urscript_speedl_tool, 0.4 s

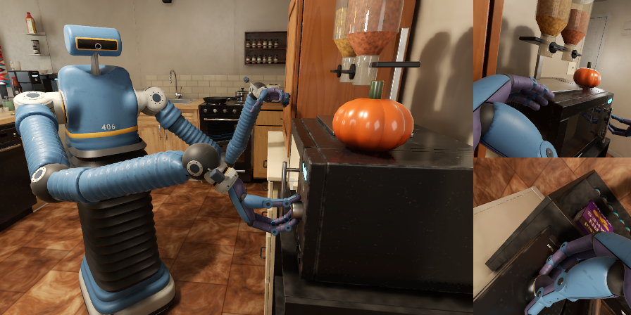R 126 303 547, 99 0 -11, -1 100 -8, 38, tips 14 13 144, 23 65 142, 6 66 142, -10 59 137. L 121 149 1122, -27 42 -86, -82 37 44, 116, tips 15 27 139, 23 -111 142, 6 -111 142, -11 -111 137. Camera 1290, 0 31 95, 100 0 0

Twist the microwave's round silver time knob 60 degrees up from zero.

speedl(in_tool([0.002, -0.001, 0.000, 0.01, 0.01, 1.41]), a=5) # right
rq_move(204) # right
set_thumb([0.000, 0.000, 0.000]) # right
set_index([0.000, 0.000, 0.000]) # right
set_middle([0.000, 0.000, 0.000]) # right
set_ring([0.000, 0.000, 0.000]) # right
speedl(in_tool([0.000, 0.000, 0.000, 0.00, 0.00, 0.00]), a=5) # left
rq_move(0) # left
set_thumb([0.000, 0.000, 0.000]) # left
set_index([0.000, 0.000, 0.000]) # left
set_middle([0.000, 0.000, 0.000]) # left
set_ring([0.000, 0.000, 0.000]) # left
